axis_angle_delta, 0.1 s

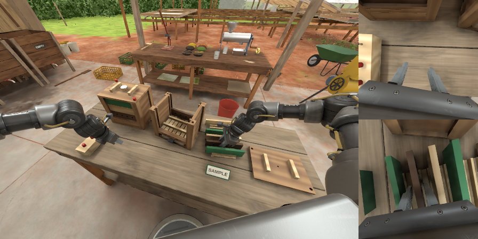R 483 -332 864, 11 30 -95, 95 -31 1, 30. L 577 258 928, 33 -12 -94, -59 -80 -11, 52. Base. Head -11 45. Camera 130 -15 1480, 69 -13 -71, -18 -98 0

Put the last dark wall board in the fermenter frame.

right position: 0.0 -0.1 0.0; gripper: 0.0
left position: 0.0 0.0 0.0
base: 0.0 0.0 0.0
head: -0.1 0.0
